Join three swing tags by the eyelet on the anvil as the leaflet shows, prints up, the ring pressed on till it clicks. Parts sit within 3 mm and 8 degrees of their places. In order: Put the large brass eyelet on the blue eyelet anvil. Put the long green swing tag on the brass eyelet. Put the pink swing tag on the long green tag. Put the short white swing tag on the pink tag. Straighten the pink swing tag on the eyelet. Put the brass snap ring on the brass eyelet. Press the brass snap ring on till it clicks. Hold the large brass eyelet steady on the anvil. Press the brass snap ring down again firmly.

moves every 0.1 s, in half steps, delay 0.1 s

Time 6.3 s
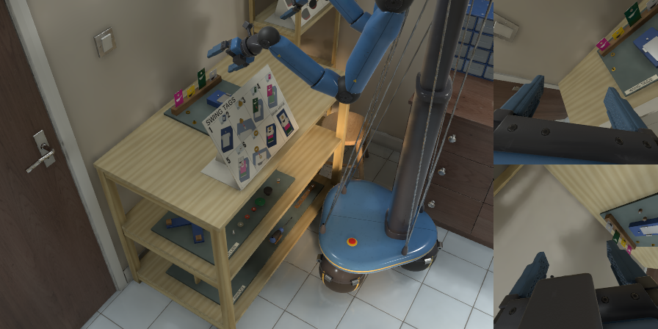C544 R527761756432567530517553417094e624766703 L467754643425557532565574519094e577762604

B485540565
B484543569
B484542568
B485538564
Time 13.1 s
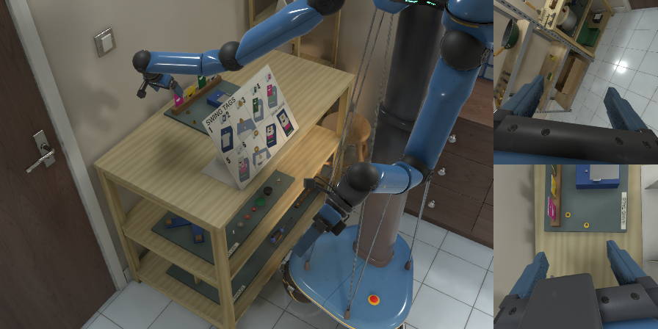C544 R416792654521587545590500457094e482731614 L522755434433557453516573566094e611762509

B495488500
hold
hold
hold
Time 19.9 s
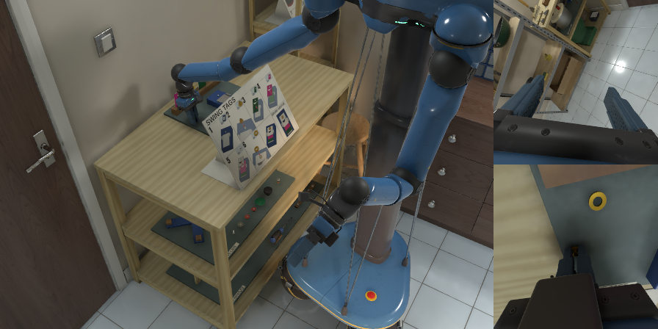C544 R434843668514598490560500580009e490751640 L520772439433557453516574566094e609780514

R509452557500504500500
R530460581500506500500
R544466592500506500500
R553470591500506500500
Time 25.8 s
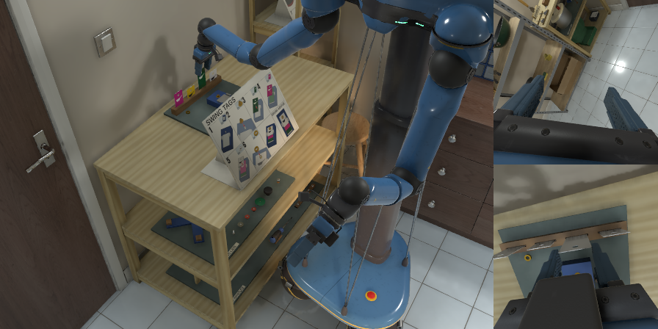C544 R442814720481597513560500580050e507757654 L520772439433557453516574566094e609780514

R500460497499500498500
R498458484494498492500
R496462465487498483500
R494468444476498473500
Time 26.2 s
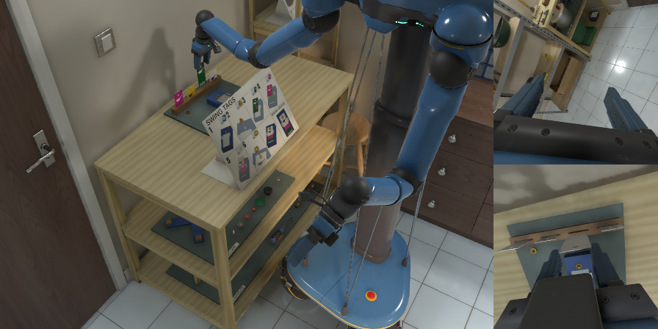C544 R442807719484598511559500580050e506756654 L520772439433557453516574566094e609780514

R499478430469498463500
R530500441467498457500
R562522459470500458500
R577534478476502463500
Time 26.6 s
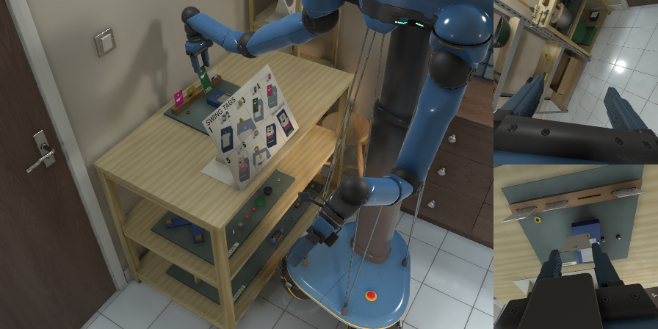C544 R444803706509599491558502581050e497746657 L520772438433557453516574566094e609780514

R575538489482502471500
R558534490488502481500
R534530489494500492500
R504532499502500503500
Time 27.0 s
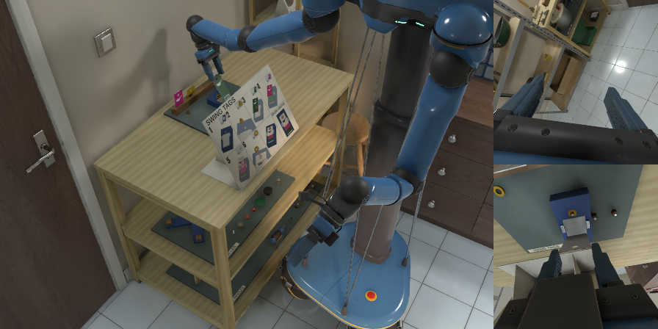C544 R459811703530593477560500580050e497742660 L520772439433557453516574566094e609780514

R481536512509500511500
R472538519512500516497
R473540521515500519500
R481544515512500516500
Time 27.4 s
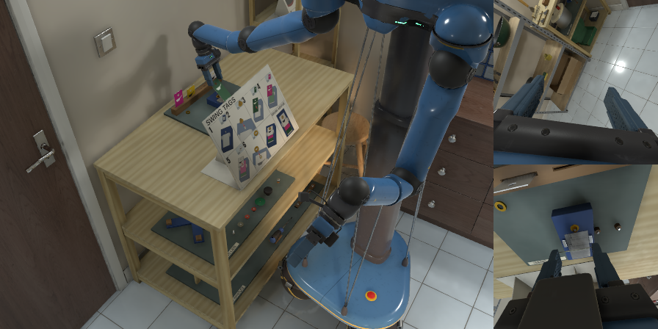C544 R456819705523596483560500580050e497743660 L520772438433557453516574566094e609780514

R492544506509500511500
R502540499506500508500
R509536493504500505500
R513530490502500503500
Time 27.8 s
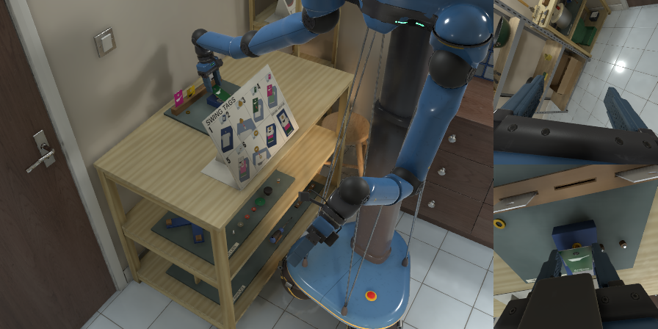C544 R454827706516598488560500580050e499746659 L520772439433557453516574566094e609780514

R512524493502500503500
R509512493
R506502495
R502498496
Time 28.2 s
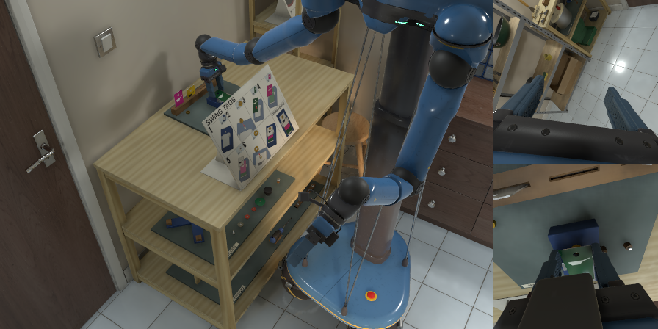C544 R457832704514598490560500580050e502752656 L520772439433557453516574566094e609780514

R502498499
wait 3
R500498500
hold
R501498502
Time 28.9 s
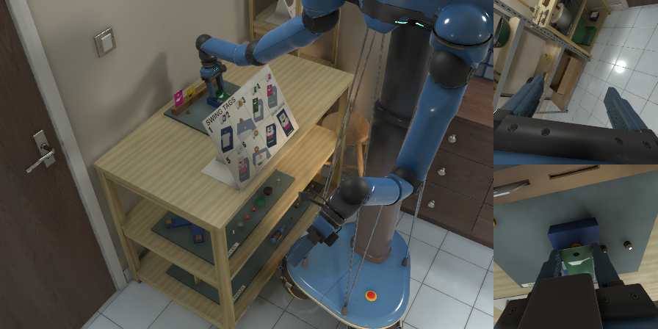C544 R457832704514598490560500580050e503753655 L520772439433557453516574566094e609780514

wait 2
R500500500
hold
R498504501
R498508501
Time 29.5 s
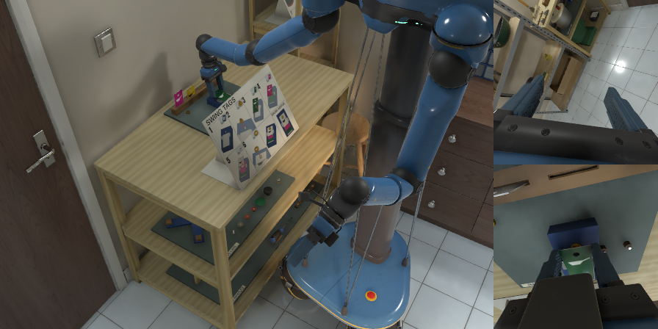C544 R457832704514598490560500580050e503753655 L520772439433557453516574566094e609780514

R498510501
R500512500
R500512500501500502500
R498512501501500502510
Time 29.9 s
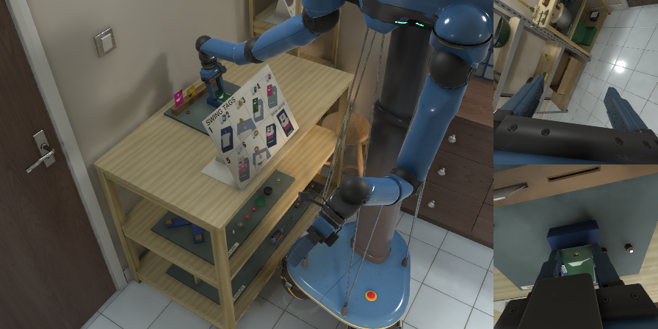C544 R457834704515598489560500580050e502751656 L520772439433557453516574566094e609780514

R500508500
hold
hold
hold
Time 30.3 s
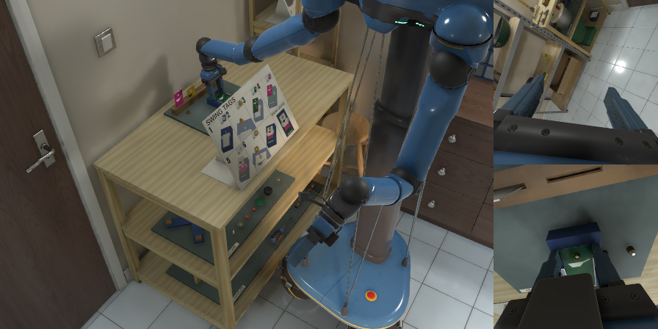C544 R457836704514598490560500580058e501750656 L520772439433557453516574566094e609780514

hold
hold
hold
R489480506501500502500
R475462510502500503500
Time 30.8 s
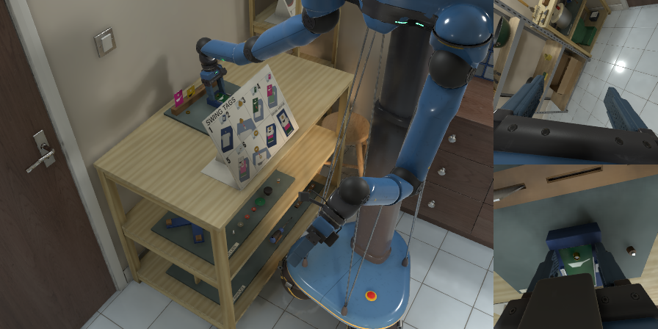C544 R457836704514598490560500580060e502751656 L520772439433557453516574566094e609780514

R455448494507500509500
R439444477512500516500
R430448466515500519500
R425454465513500520503
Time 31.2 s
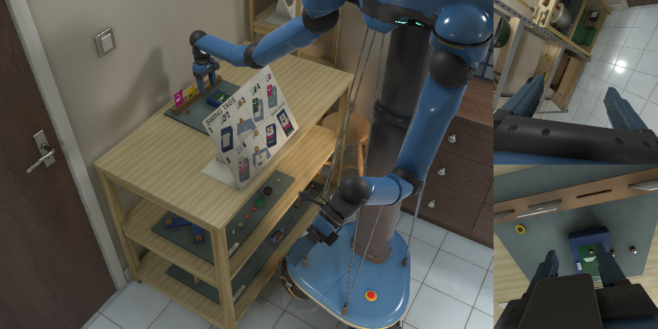C544 R446824702505600497560500580060e502754652 L520772439433557453516574566094e609780514

R419466464512498519500
R415478465513498517505
R421486467512500516500
R432490472508500514500
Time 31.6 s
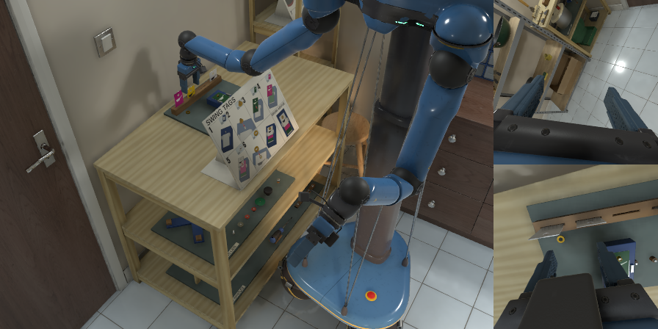C544 R430818695493600506559500581065e499757644 L520772438433557453516574566094e609780514

R450492478506500511500
R466494486505500506500
R485496494502500503500
R496498498
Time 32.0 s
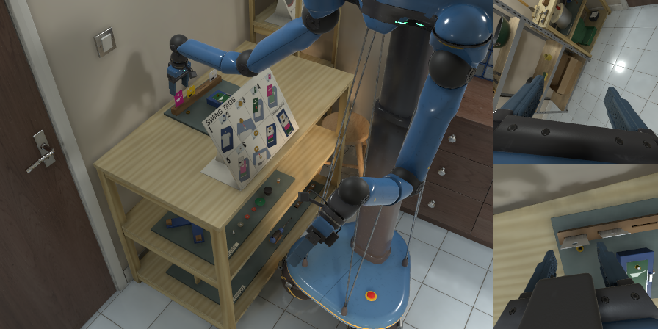C544 R419816690485598511559500580065e495755641 L520772439433557453516574566094e609780514

hold
hold
R503512500502500503495
R504524499
R504526499501500504500
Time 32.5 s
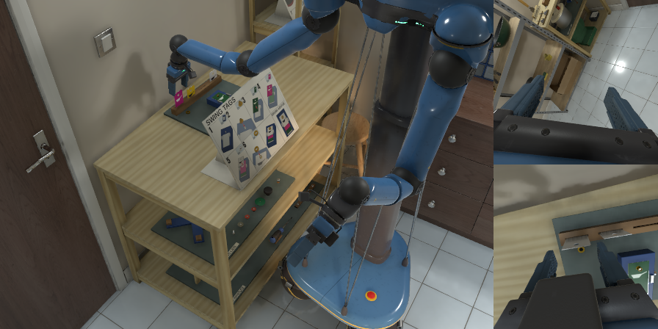C544 R418817690484598512559500581065e496756641 L520772439433557453516574566094e609780514

R503520500
R501512502500500500500
hold
hold
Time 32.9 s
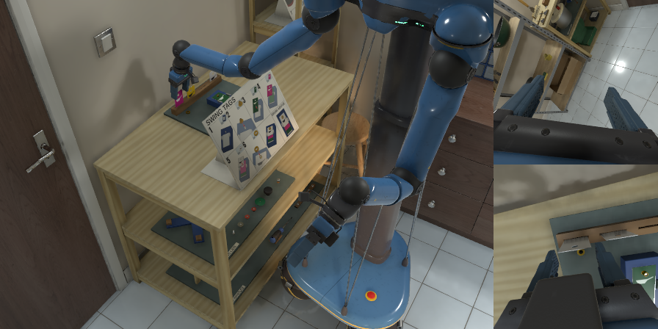C544 R419822690483598512559501581060e497757640 L520772439433557453516574566094e609780514

R502498499500500500488
hold
hold
hold
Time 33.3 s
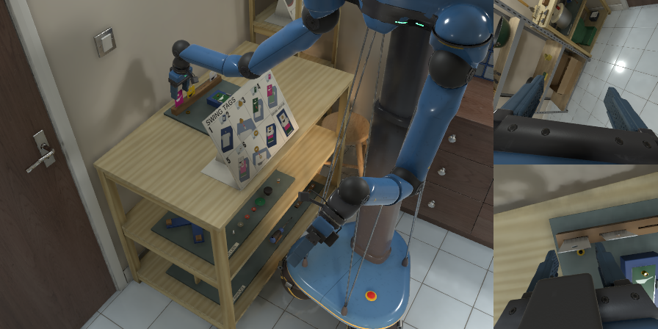C544 R419822690483598512559500581060e497757640 L520772439433557453516574566094e609780514

hold
hold
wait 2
R500488500
R500476500
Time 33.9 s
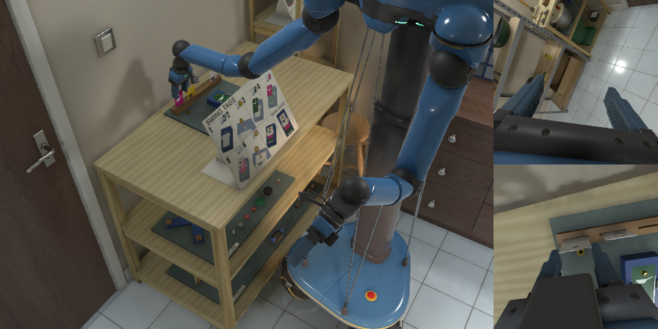C544 R419822690483598512559500581050e497757640 L520772439433557453516574566094e609780514

R502466499
R503460498
R510458497494500492500
R521460494485498484500
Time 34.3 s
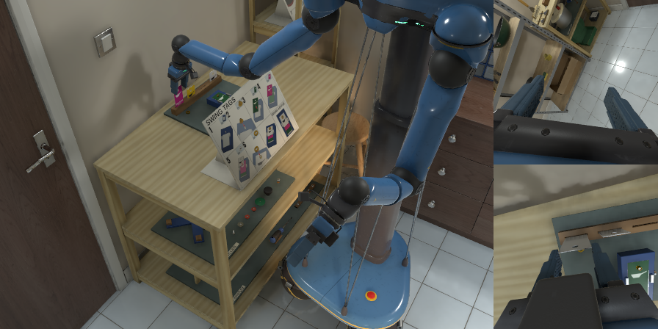C544 R419815690483598512559500580050e497758640 L520772439433557453516574566094e609780514

R534462494476498473500
R552470495469496463500
R573486509472498464500
R590506524477500470500
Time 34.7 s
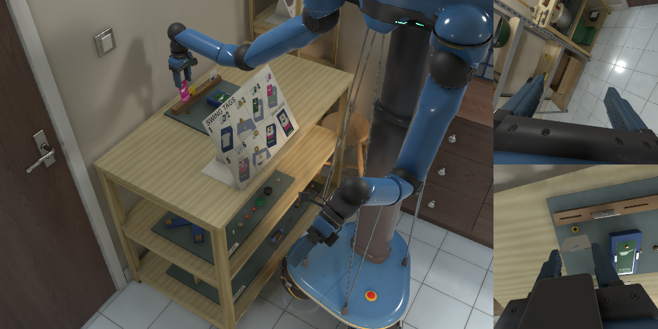C544 R426807688501600496558502581050e492750646 L520772438433557453516574566094e609780514

R598518535482500474500
R598524541487502477500
R595526540490502480500
R587526537490502480500
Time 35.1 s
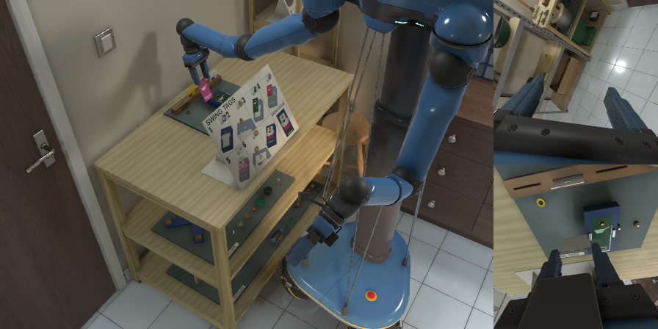C544 R444809694520597483559502581050e495746654 L520772439433557453516574566094e609780514

R567524521491500485500
R545524506494500489500
R521528501500500497500
R499530506505500506500
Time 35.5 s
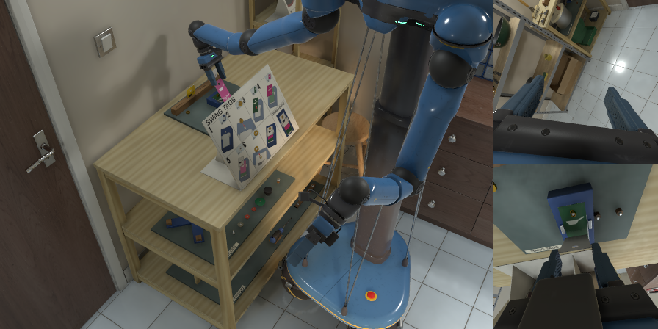C544 R462816700532592476560501580050e498745659 L520772439433557453516574566094e609780514

R483534513510500513500
R475538517512500516497
R480540513512500516500
R491542507511500514500
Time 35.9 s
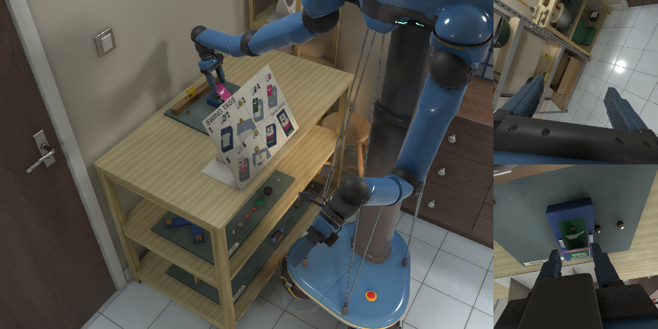C544 R459823703525595481560500580050e499746659 L520772438433557453516574566094e609780514

R500536500510500513500
R505528496509500511500
R502512499
R496502501
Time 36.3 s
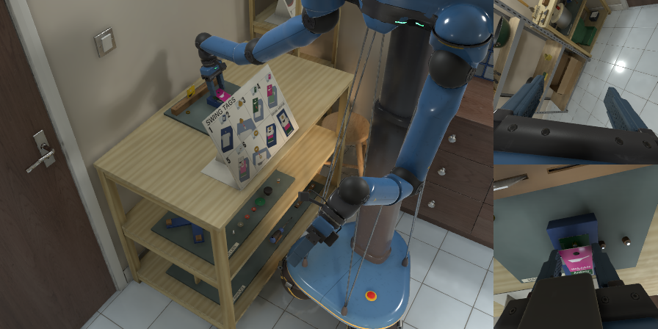C544 R458831703516598488560500580050e503753655 L520772439433557453516574566094e609780514

R494498502
hold
hold
hold
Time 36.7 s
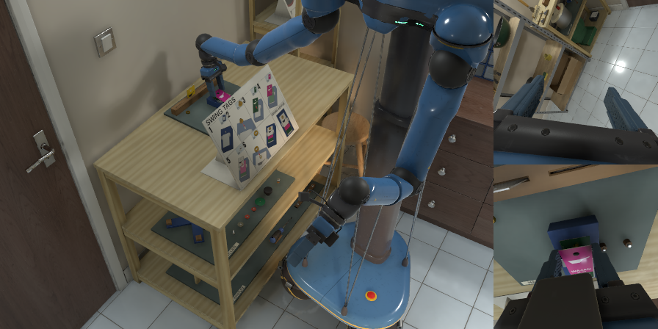C544 R458831703515598489560500580050e503753655 L520772439433557453516574566094e609780514

R500502503
R500506503503500500500
R500508503
R498510501
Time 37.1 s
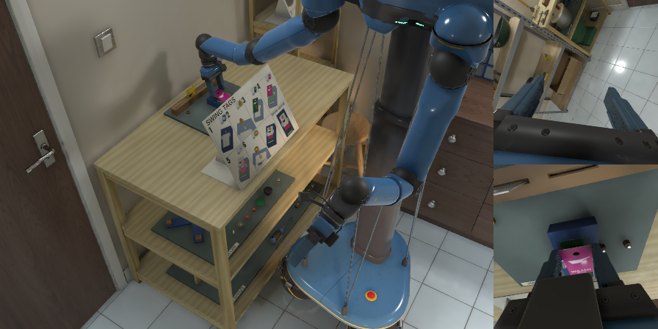C544 R458832704515598489560500580050e503753655 L520772439433557453516574566094e609780514

R498510501
R498510501
R500512500
R500512500500500500510
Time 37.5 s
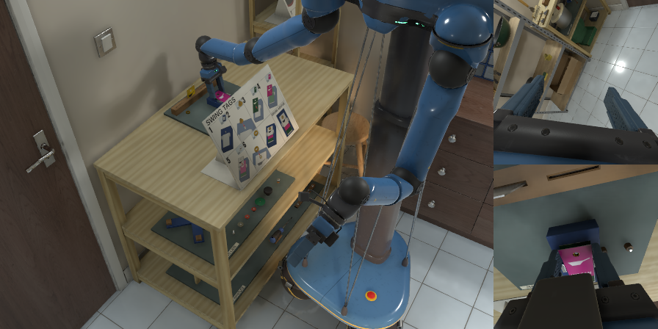C544 R457834704515598490560499580050e502751656 L520772439433557453516574566094e609780514

hold
hold
hold
hold
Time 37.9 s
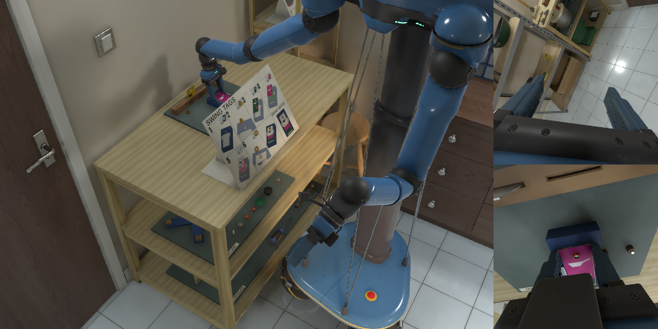C544 R457835704515598490560499580057e501750657 L520772439433557453516574566094e609780514

hold
hold
hold
R493482513501500502500
R485464529504500505500
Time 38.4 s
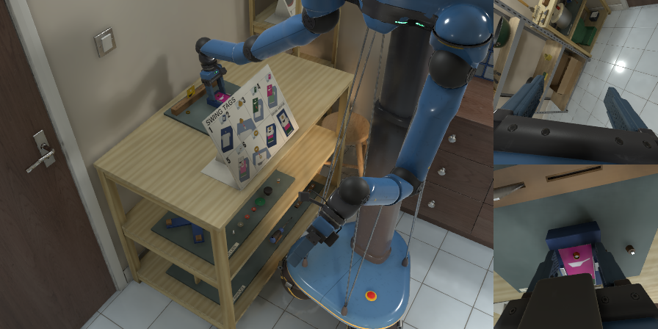C544 R457836704515598490560499580060e501750657 L520772439433557453516574566094e609780514

R480458556510500513500
R480462579514500522500
R483464592519500528500
R487468591522500531505
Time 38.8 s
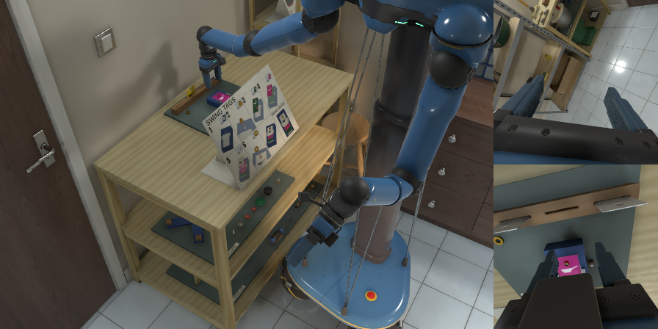C544 R453827718503600498560500580060e502747661 L520772439433557453516574566094e609780514

R495478578521500530500
R503486563521500527506
R506492544516500521500
R505494529511500514500
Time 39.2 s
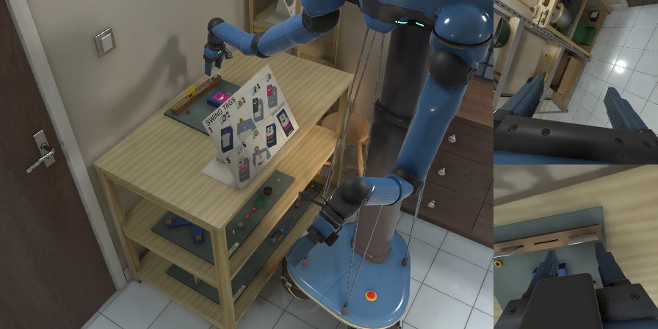C544 R452822733484598512560500580060e508750663 L520772439433557453516574566094e609780514

R501496514
hold
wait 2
R500500500
hold
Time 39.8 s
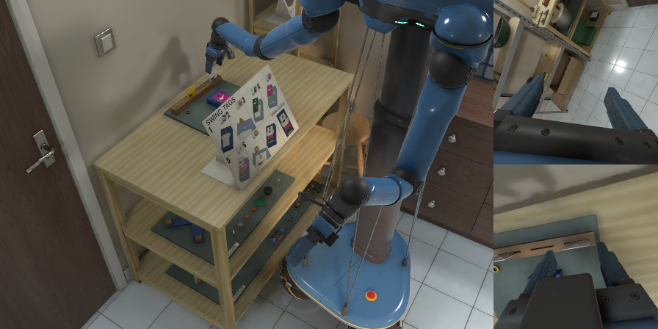C544 R452822736478596516560500580066e511752662 L520772439433557453516574566094e609780514

hold
R502514499502500503494
R503526498505500506500
R503526498
R500518500
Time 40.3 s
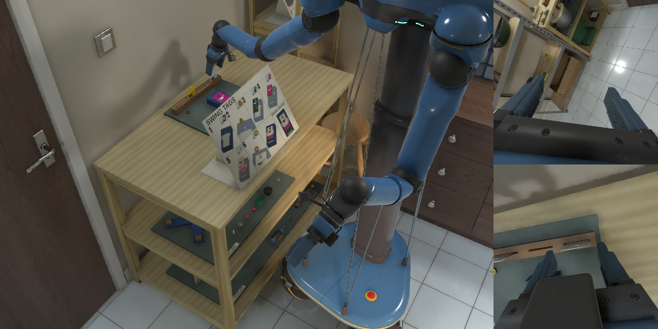C544 R453825736476595518560500580065e512754661 L520772439433557453516574566094e609780514

R500510500
hold
hold
R502500499500500500488
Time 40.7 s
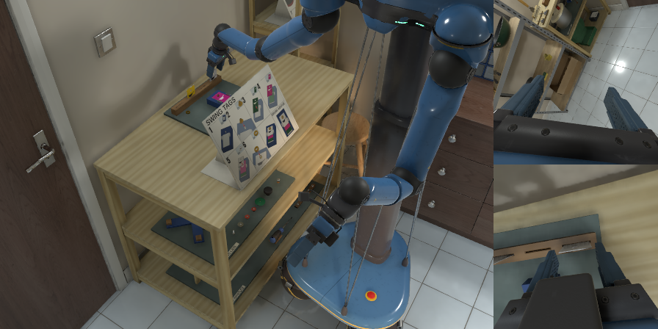C544 R453827736475595518560500580060e512754662 L520772439433557453516574566094e609780514

hold
hold
R501498502
hold
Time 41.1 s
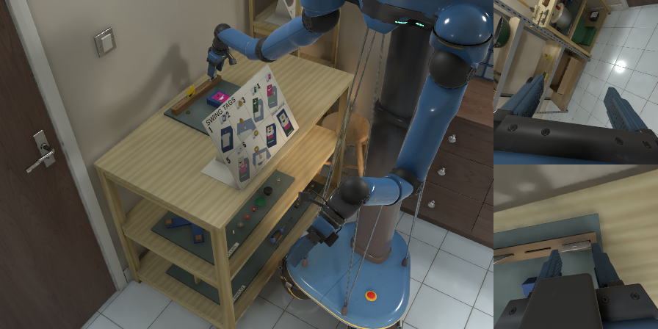C544 R453827736475595518560500580049e512754661 L520772439433557453516574566094e609780514

hold
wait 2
R500488500
R500476500
R500466500
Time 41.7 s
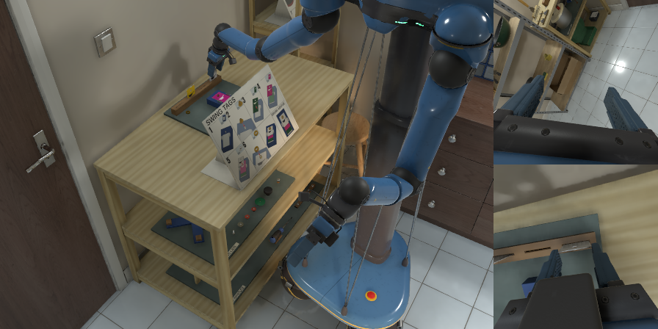C544 R453826736475595518560500580050e512754661 L520772439433557453516574566094e609780514

R502460496
R508460481495500494500
R515468461489500486500
R523478432479500473500
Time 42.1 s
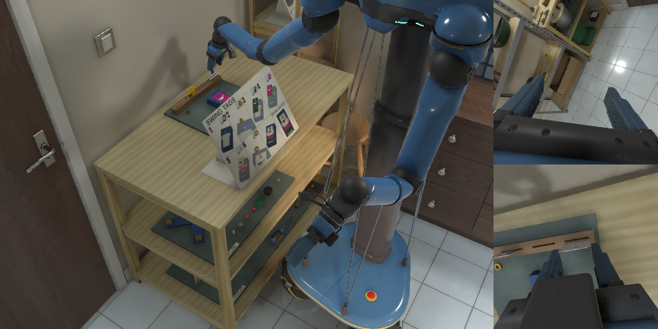C544 R454818734477596517560500580050e513756659 L520772439433557453516574566094e609780514

R532486407473500462500
R530498401470500458500
R523510406467500457500
R516518419468500459500
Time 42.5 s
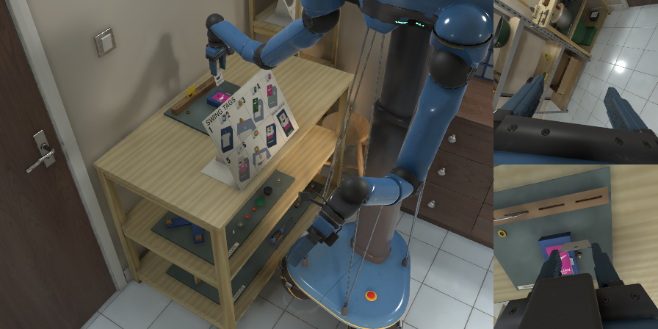C544 R459815719497600503560499580050e510758655 L520772439433557453516574566094e609780514

R512522430471500462500
R513524445477500470500
R516524462484500479500
R508524481494500492500
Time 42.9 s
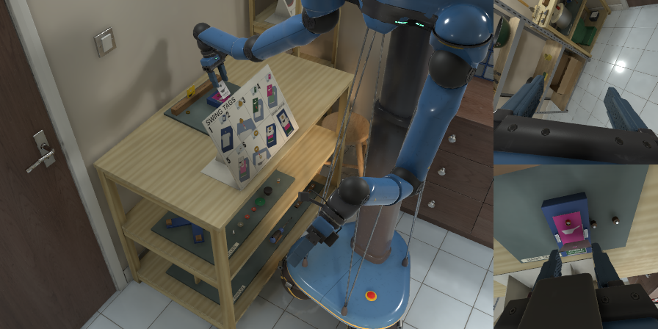C544 R463820701528594479559500580050e501749657 L520772439433557453516574566094e609780514

R498526497502500503500
R487534510507500512500
R481538515511500517497
R484530512512500516500
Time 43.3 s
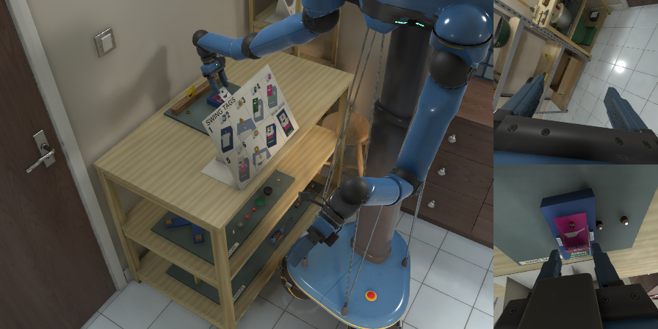C544 R463826700528594479560500580050e500748658 L520772439433557453516574566094e609780514

R491520507511500514500
R492508506509500511500
R492498506506500508500
R489492506504500505500
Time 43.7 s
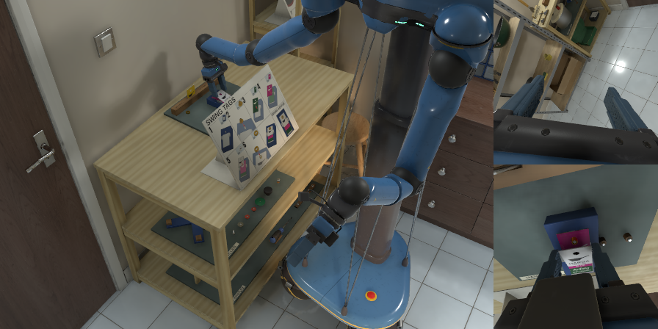C544 R460831702518597486559500580050e503753655 L520772439433557453516574566094e609780514

R491494505502500503500
R494496505
hold
hold
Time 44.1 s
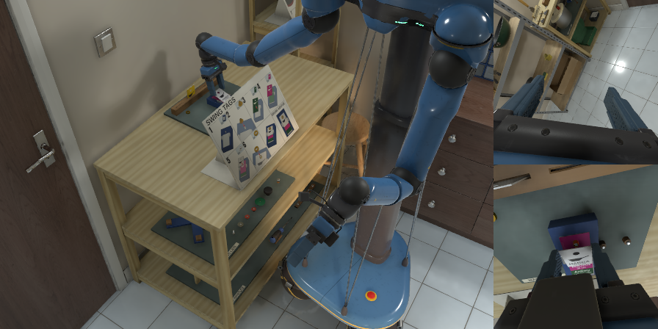C544 R458830703516598488559500580049e504754654 L520772439433557453516574566094e609780514

hold
R498502501
R498506504
R496508505
R498508504
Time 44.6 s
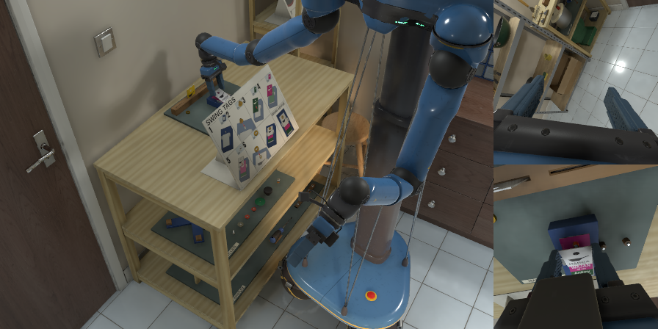C544 R458831703516598488559500580049e503753655 L520772439433557453516574566094e609780514

R498510501
R498512501
R498510501
R498510501
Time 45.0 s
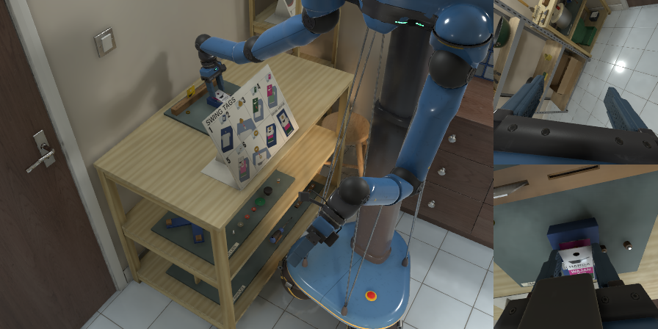C544 R457833704516598488560500580050e501750657 L520772439433557453516574566094e609780514

R500514500
R500514500500500500510
R500508500
hold
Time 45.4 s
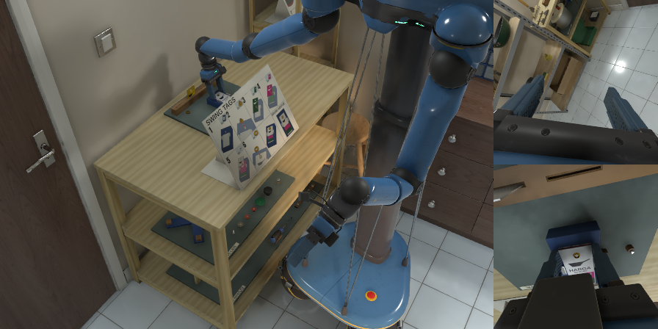C544 R457835704516598488559500580050e500747658 L520772439433557453516574566094e609780514

hold
hold
hold
R488484497501500502500
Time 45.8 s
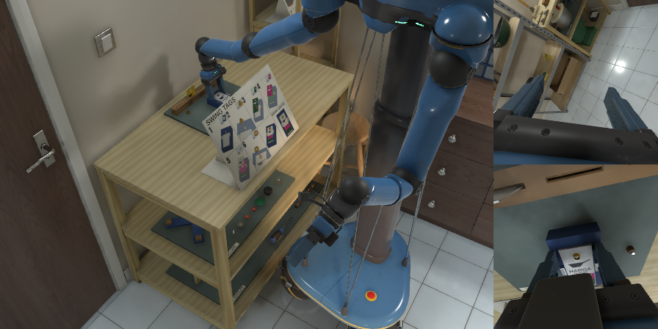C544 R457836704516598488559500580060e500747658 L520772439433557453516574566094e609780514

R471470492504500505500
R444476477506500508500
R422490465509500511493
R411498458511500514500
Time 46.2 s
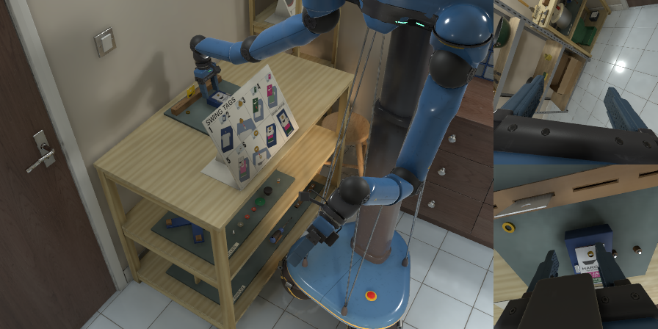C544 R448831701511599492559500580060e499750655 L521772439433557453516574566094e609780514

R413504453512500516483
R423510453509500515500
R437514458507500512488
R455510469507500509500
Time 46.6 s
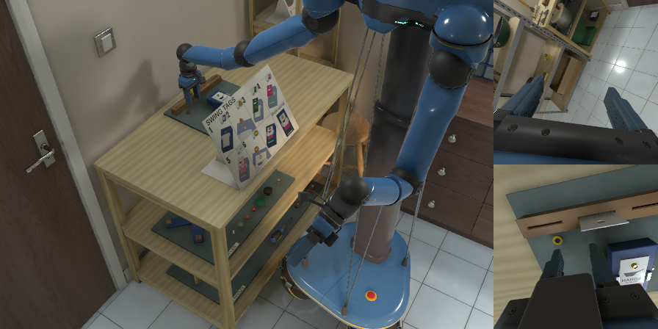C544 R430833690501600499560500580038e493749648 L520772438433557453516574566094e609780514

R471506479505500506500
R486504488
hold
hold
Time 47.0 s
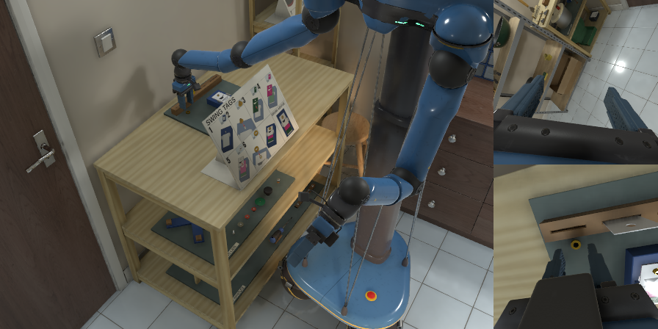C544 R425834686497600502560500580038e490748645 L520772439433557453516574566094e609780514

hold
R498514501504500505497
R497528502507500509495
R497532502507500512500
R497530502506500511500
